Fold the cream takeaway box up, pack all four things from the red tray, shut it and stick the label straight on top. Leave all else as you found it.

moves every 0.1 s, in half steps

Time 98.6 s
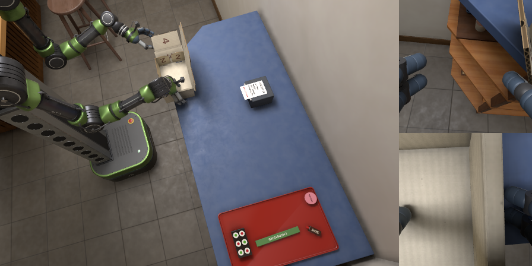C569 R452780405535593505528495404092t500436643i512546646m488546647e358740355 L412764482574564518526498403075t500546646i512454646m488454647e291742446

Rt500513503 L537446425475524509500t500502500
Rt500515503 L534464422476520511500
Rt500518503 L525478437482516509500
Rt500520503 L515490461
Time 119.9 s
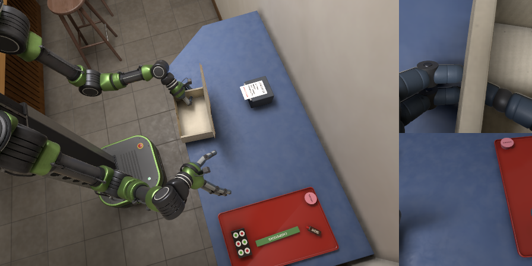C569 R503716286574564521527500404126t500425646i512574647m488574647e400734282 L468782400549587512524500403004t500512626i512491629m488490630e349739402

Lt500493495i500505497m500507496 B506437499
B505439499
R498498504 B505442500
B505447500
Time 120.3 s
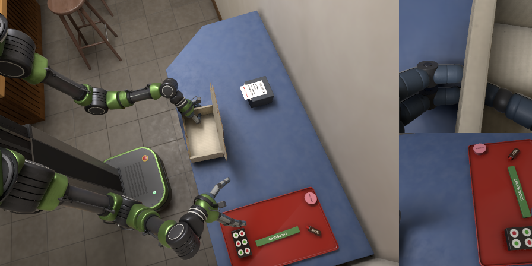C569 R514717262574564521527500404126t500425646i512574647m488574647e411734258 L479782375549587513524501403004t500512626i512491629m488490630e361739377

B504453500
B503458500
B503465500
B503472500
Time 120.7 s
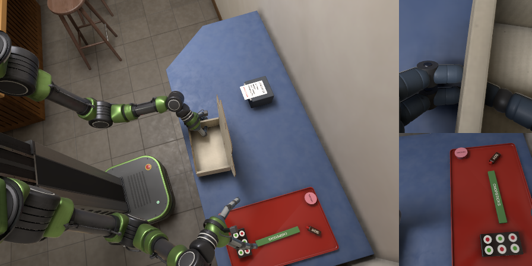C569 R521717246574564521527500404126t500425646i512574647m488574647e419734241 L487782360549587513524501403004t500512626i512491629m488490630e369739361

B502480500
B501488500
hold
hold
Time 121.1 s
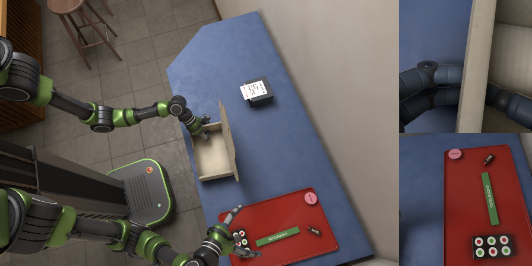C569 R523717243574564521527500404126t500425646i512574647m488574647e422734236 L489782356549587512524500403004t500512626i512491629m488490630e371739355

hold
Lt500492496i500506497
Li500506498
Li500506497m500508496
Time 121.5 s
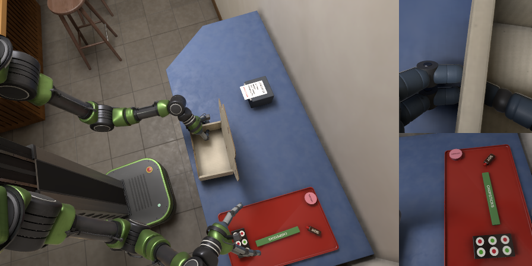C569 R523717243574564521527500404126t500425646i512574647m488574647e422734236 L488782356549587513524501403004t500512626i512491630m488490630e371739355

hold
Li500507497
hold
hold
hold
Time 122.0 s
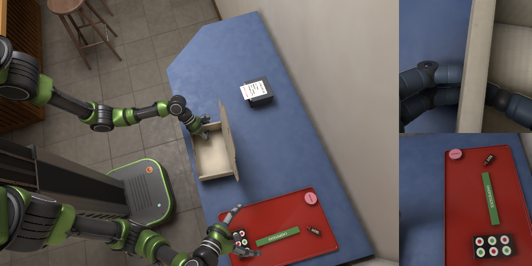C569 R523717243574564521527500404126t500425646i512574647m488574647e422734236 L488782356549586513524500403004t500512626i512491630m488490630e371739355

L498498501500500500500t500495497i500504498m500505498
L498496501t500499499i500501499m500501499
L498492501t500501500i500499500m500499500
L496482501t500502500i500498500m500498500
L490458499t500503500i500497500m500497500
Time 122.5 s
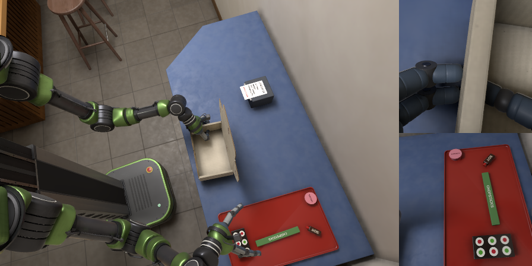C569 R523717243574564521527500404126t500425646i512574647m488574647e422734236 L488781356548587513524501403008t500514627i512489630m488488630e371739355

L482432498t500505500i500493500m500493500
L476416497t500516501i500484500m500485500
L473412496t500516502i500482500m500483500
L473412496
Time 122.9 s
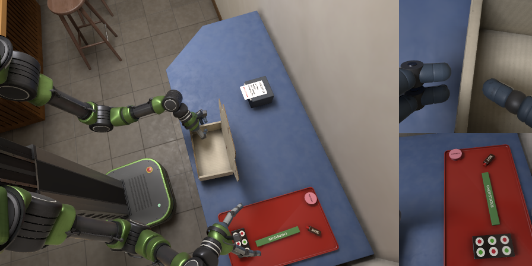C569 R523717243574564521527500404126t500425646i512574647m488574647e422734236 L485768355549586512524500403034t500527628i512476630m488476631e370740355

L474418498t500505501i500493500
L482442498
hold
hold
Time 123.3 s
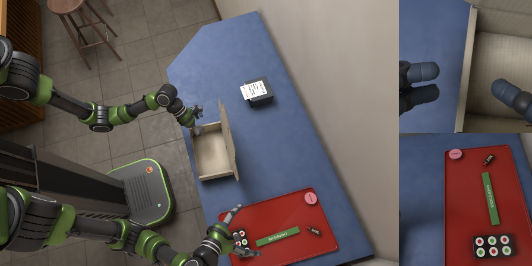C569 R523717243574564521527500404126t500425646i512574647m488574647e422734236 L482757355549586513524501403045t500532629i512469630m488469630e370740355

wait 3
L497498502
L496496501
hold
L496498501
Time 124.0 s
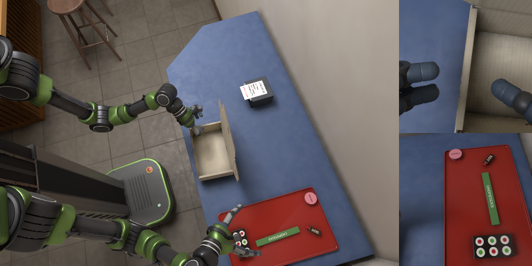C569 R523717243574564521527500404126t500425646i512574647m488574647e422734236 L482757355548587513524501403045t500532629i512469630m488469630e370740355

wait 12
Lt500502503i500498502m500498502
Lt500512511i500489510m500489510
Lt500527516i500473516m500474516
Lt500536513i500468514m500468514
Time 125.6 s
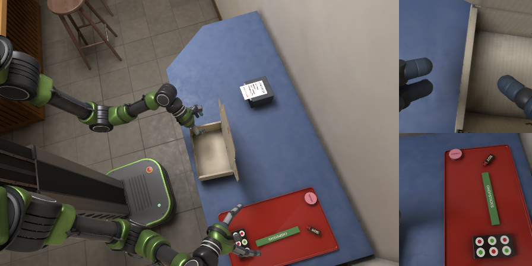C569 R523717243574564521527500404126t500425646i512574647m488574647e422734236 L482757355548587513524501403071t500544640i512457641m488457641e370740355

Lt500529506i500474507m500474507
hold
Lt500507499i500491499m500491499
hold
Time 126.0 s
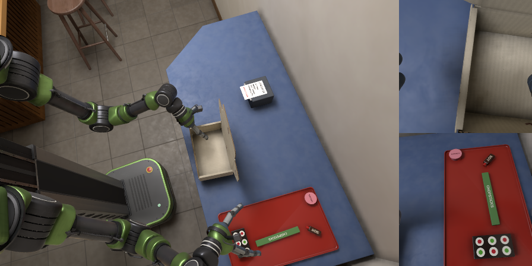C569 R523717243574564521527500404126t500425646i512574647m488574647e422734236 L482757355548587513524501403126t500574646i512429647m488430648e370740355

hold
R496512505476490482500t500509500i500492500m500491500 L458486538496492498500t500491500i500508500m500508500
R495524511452482465500t500512500i500488500m500488500 L417474574493484497500t500488500i500512500m500511500
R492534517436472454500t500511499i500490499m500490499 L386466603491476497500t500489500i500511500m500511500
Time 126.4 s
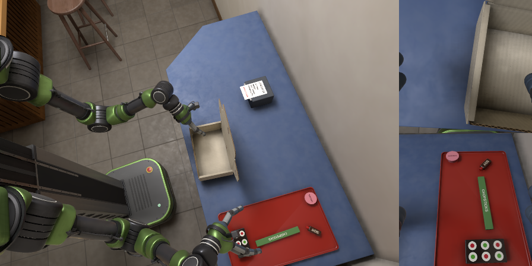C569 R523719243579560517531486406116t500432646i512566648m488566648e419735237 L476755360549586513528499404116t500567646i512435647m488434647e365741356

R491534518430468453500t500510499i500491499m500491499 L378462608491472497500t500489499i500510499m500510499
R491536516429462458500t500511499i500490499m500490499 L378462608493470497500t500489499i500510499m500510499
R496538512428460464500t500512500i500489500m500489500 L379464607493468497500t500489500i500511500m500510500
R498538511427456470500t500512500i500488500m500488500 L382464608494466499500t500497500i500501500m500501500
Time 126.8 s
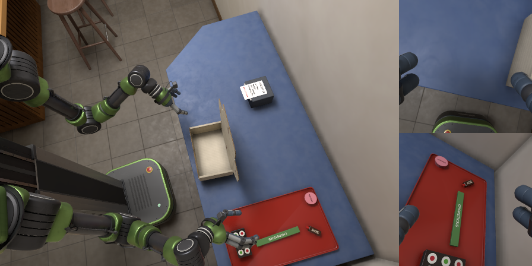C569 R522725246589543513539440430091t500446645i512554647m488554646e410739242 L455749379548586516544493410089t500554645i512447646m488447647e351743354

R498536511427454474500t500513500i500488500m500488500 L382464608493464500500t500491500i500507500m500507500
R496534512425450478500t500512500i500488500m500488500 L380462609494464499500t500496500i500503500m500503500
R496532512427448481500t500512500i500488500m500488500 L379464607494462499500t500496500i500505500m500504500
R498532511428446486500t500511500i500488500m500488500 L379464607496460498500t500494500i500504500m500504500
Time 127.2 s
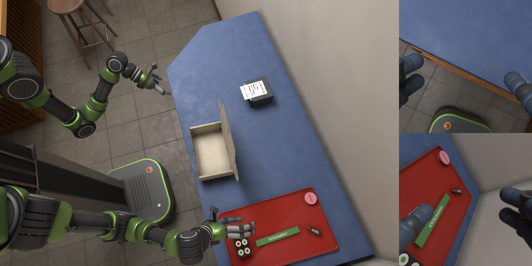C569 R523731248590537522542413476062t500461645i512540647m488540647e407740244 L435742398545586523562488422079t500548645i512452647m488451647e345743351

R497532509428446490500t500504500i500497500m500497500 L386466603497460499500t500485499i500511500m500511500
R499530510429444495500t500513497i500490498m500490498 L420476571498472501500t500498500i500502500m500502500
R499530510430442499500t500503500i500497500m500497500 L458486538t500505500i500498500
R499530510431442501500t500512498i500490499m500490499 L486496512501494502500
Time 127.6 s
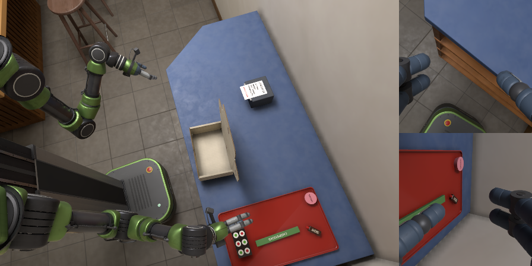C569 R522737250582546534537412529041t500472644i512530646m488530646e409739245 L420738412541587529574486435069t500542645i512456647m488456647e344743350

R499528510431440505500t500496502i500501501m500501501 Lt500505500
R499528510433440508500t500495501
R501526512435438514500
R501526512436438519500
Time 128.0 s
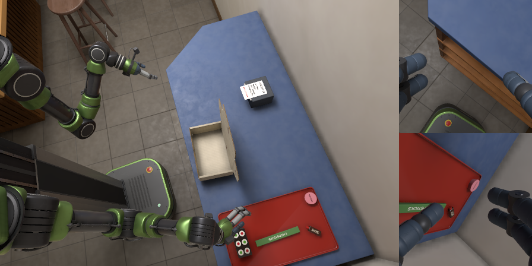C569 R522743252566564539521434572044t500469645i512530647m488530647e414738247 L419738412540587530575487435076t500547645i512454647m488454647e344743350

R502524513436440523500t500499500
R502524513438440527500
R502524513440440533500
R502524513443442538500
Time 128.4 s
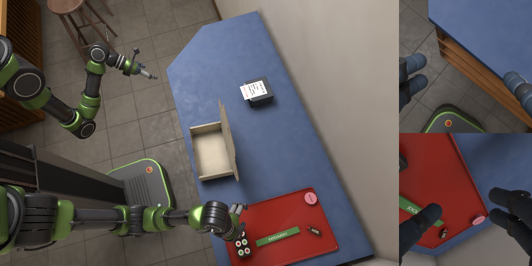C569 R523748254540586530497468595046t500468645i512531647m488531647e423734250 L419738412540587530575487435076t500547645i512454647m488454647e344743350

R502524513444442542500
R502522513446444546500
R502520513449448546500
R501514509465464533500
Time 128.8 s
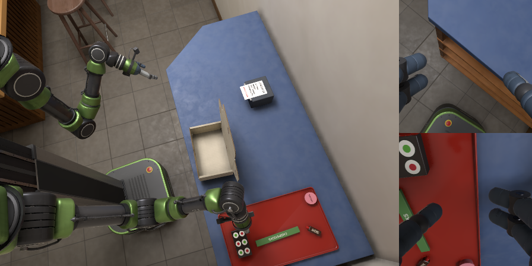C569 R523753256508599507469495595046t500468645i512531647m488531647e433728256 L419738412540587530575487435076t500547645i512454647m488454647e344743350

hold
hold
hold
hold
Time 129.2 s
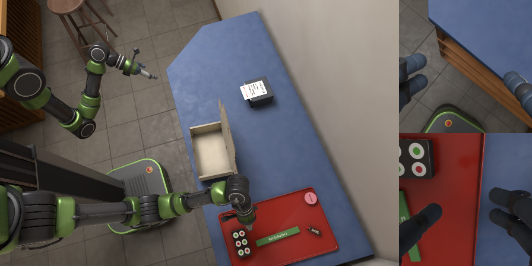C569 R522754256500600500461500592046t500468645i512531647m488531647e435727258 L419738412540587530575487435076t500547645i512454647m488454647e344743349

hold
hold
L500500500
R499498498
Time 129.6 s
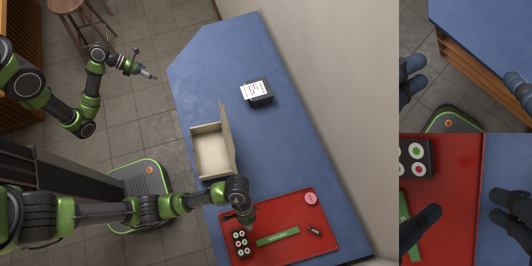C569 R523754256500600500461500592046t500468645i512531647m488531647e435727258 L419738412540587530575487435076t500547645i512454647m488454647e344743350

hold
hold
B503498499
B512493497
B525485493
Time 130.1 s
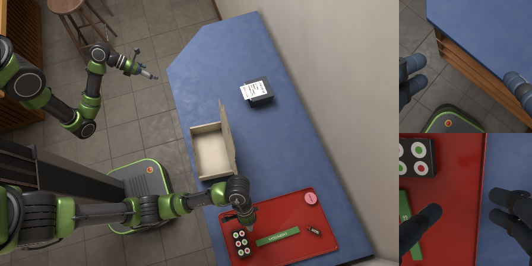C569 R524753255501600500462500592046t500468645i512531647m488531647e438727257 L421738412541586529575487435076t500547645i512454647m488454647e347743349

L508500497 B536478490
B544473488
B548471487
L502500499500500500500 B548472487
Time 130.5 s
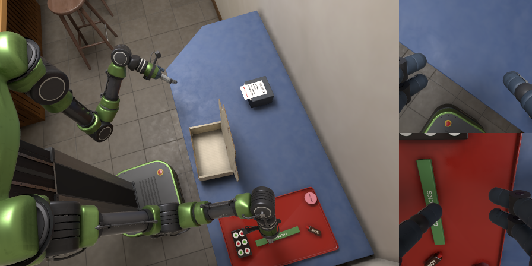C569 R544754245500600500465500594046t500468645i512531647m488531647e457727250 L447738405541587528573487433076t500547645i512454647m488454647e369743345

B543475489
L488496501 B534480491
R489492502499500498500 B522487494
B509494497
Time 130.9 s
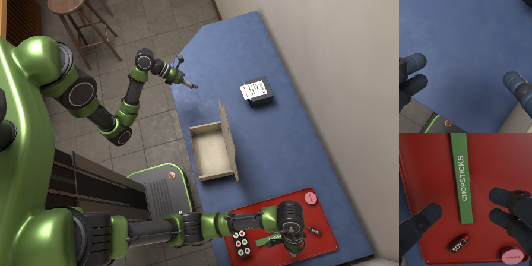C569 R561755235500600500468500595046t500468645i512531647m488531647e473727243 L468738398542587527571487431076t500547645i512454647m488454647e388743341

hold
R492494503
hold
hold
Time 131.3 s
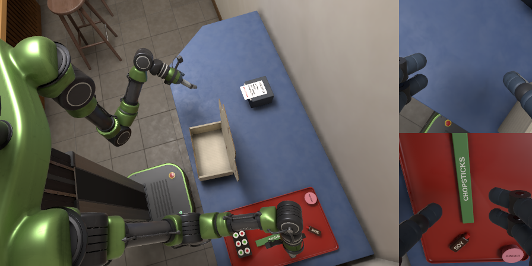C569 R559753235501600500468500595046t500468645i512531647m488531647e473727243 L467738398543586527571487431076t500547645i512454647m488454647e388743340

hold
hold
hold
hold
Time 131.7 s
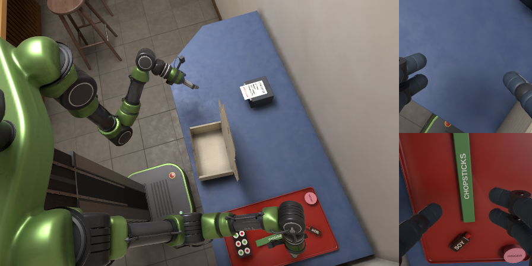C569 R561754235500600500468500595046t500468645i512531647m488531647e473727243 L468738398542587527571487430076t500547645i512454647m488454647e389743341

hold
hold
hold
R500528500
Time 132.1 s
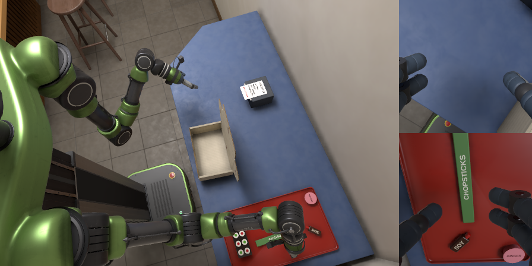C569 R560754235500600500468500595046t500468645i512531647m488531647e473727243 L468738398542587527571487431076t500547645i512454647m488454647e388743341

R501558502
R501580502
R501578502
R500554500
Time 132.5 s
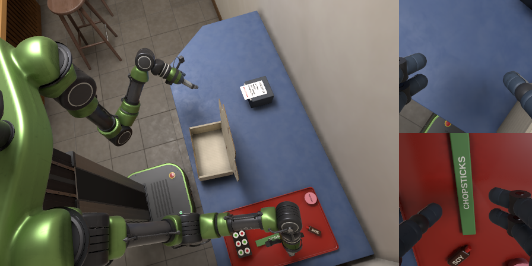C569 R561765236500600500468500595046t500468645i512531647m488531647e471728243 L468738398542587527571487431076t500547645i512454647m488454647e388743341

hold
hold
hold
hold
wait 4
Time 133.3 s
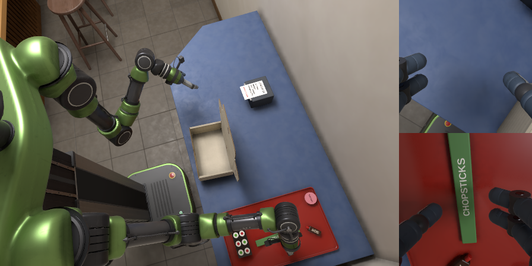C569 R561769236500600500468500595046t500468645i512531647m488531647e470729243 L468738398542587527571487431076t500547645i512454647m488454647e388743341

R492526496t500505500i500495500m500495500
R490554492501502502500
R487568492t500505500i500495500m500495500
R494560494t500502500i500498500m500498500
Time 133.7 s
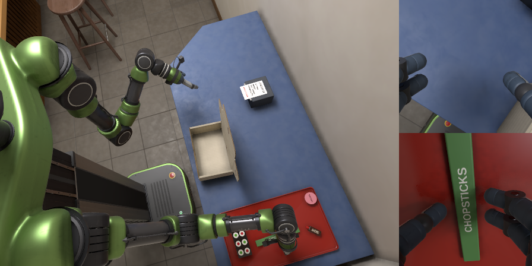C569 R560777235499600500469500595036t500473645i512526647m488526647e469729242 L468738398542587527571487431076t500547645i512454647m488454647e388743341

R495538496t500505499i500496499m500496499
R497518499t500502500i500498500m500499500
Rt500505499i500495499m500496499
R497508499t500509498i500493499m500493499
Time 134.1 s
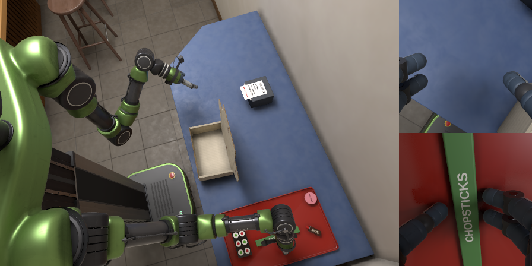C569 R560780235500600500469500595033t500474645i512525646m488524646e469730242 L467738398543586527571487431076t500547645i512454647m488454647e388743341

R497506499t500510497i500492498m500493498
R497498499t500508498m500494499
R498482497t500505499i500492499m500495499
R499448496m500495499
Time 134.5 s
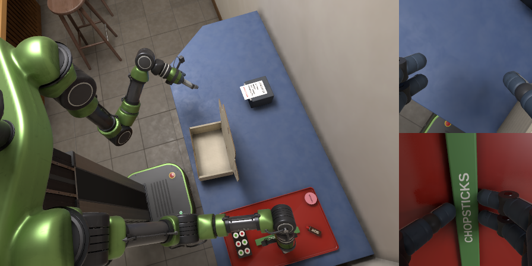C569 R559779235499600500469499595020t500482643i512519645m488519645e468730242 L468738398542587527571487431076t500547645i512454647m488454647e388743341

R498418497t500505499m500495499
R497428499
Rt500506498
Rt500505499i500494499m500495499
